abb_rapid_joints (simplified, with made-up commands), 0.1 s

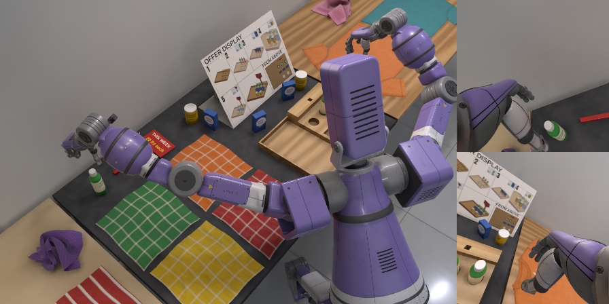R joints 133 51 -64 76 -99 85 -172, 637 -298 213, 0 0 -100, 96 27 0, 48, tips 15 15 125, 24 78 126, 6 78 125, -10 40 66. L joints 148 66 -67 27 53 -79 -1, 476 744 202, 0 0 -100, -70 -72 -1, 89, tips 15 4 124, 23 -98 125, 6 -102 125, -10 -40 66. Torso joints 272. Base. Camera -501 544 1256, 62 -17 -77, -31 -95 -3
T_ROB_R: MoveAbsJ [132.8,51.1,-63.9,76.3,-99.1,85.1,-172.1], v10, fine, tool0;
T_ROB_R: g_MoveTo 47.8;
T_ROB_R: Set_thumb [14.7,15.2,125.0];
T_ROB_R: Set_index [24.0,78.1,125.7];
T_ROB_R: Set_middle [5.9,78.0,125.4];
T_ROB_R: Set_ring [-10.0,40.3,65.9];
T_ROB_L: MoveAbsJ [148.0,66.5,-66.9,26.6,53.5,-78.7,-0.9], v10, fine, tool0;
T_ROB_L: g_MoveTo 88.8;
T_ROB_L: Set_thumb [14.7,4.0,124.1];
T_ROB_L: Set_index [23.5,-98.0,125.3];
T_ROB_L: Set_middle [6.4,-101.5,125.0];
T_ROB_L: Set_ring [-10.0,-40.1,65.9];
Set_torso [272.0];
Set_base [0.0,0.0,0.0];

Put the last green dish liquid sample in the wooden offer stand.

T_ROB_R: Set_thumb [14.8,15.9,125.0];
T_ROB_R: Set_index [23.9,78.1,125.7];
T_ROB_R: Set_middle [5.8,78.1,125.3];
T_ROB_R: Set_ring [-10.0,40.6,65.4];
T_ROB_L: MoveAbsJ [145.7,68.0,-66.4,29.3,54.6,-78.5,0.5], v150, fine, tool0;
T_ROB_L: g_MoveTo 66.4;
T_ROB_L: Set_thumb [14.7,-9.4,124.0];
T_ROB_L: Set_index [23.5,-85.7,125.2];
T_ROB_L: Set_middle [6.4,-88.8,125.0];
